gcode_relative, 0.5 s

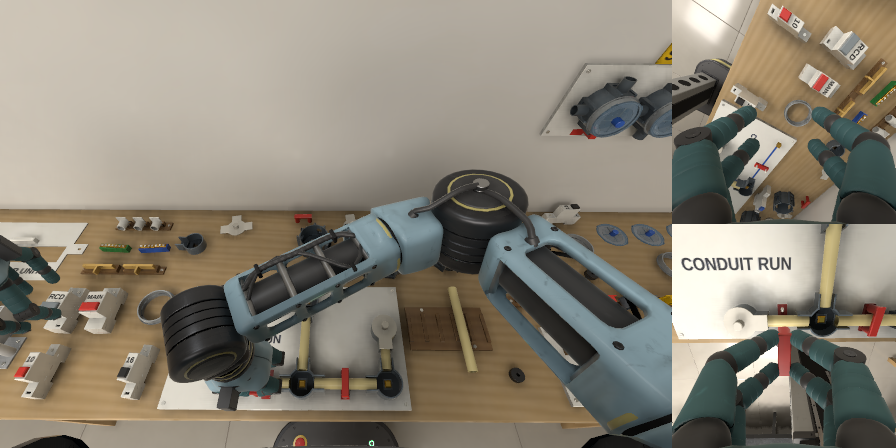R 214 128 975, 0 0 -100, 0 -100 0, 7, tips 19 -11 131, 19 12 131, -19 12 130, -19 -11 131. L 299 444 1072, 0 0 -100, 85 53 0, 51, tips 18 33 131, 19 -33 131, -19 -33 131, -19 33 131. Base. Head 0 52. Camera 127 3 1477, 61 0 -79, 0 -100 0

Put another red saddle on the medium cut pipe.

T1 G91 G1 X5.3 Y1.2 Z-45.8 A0.0 B0.0 C0.0 S0.0
T2 G91 G1 X0.0 Y0.0 Z0.0 A0.0 B0.0 C0.0 S51.2
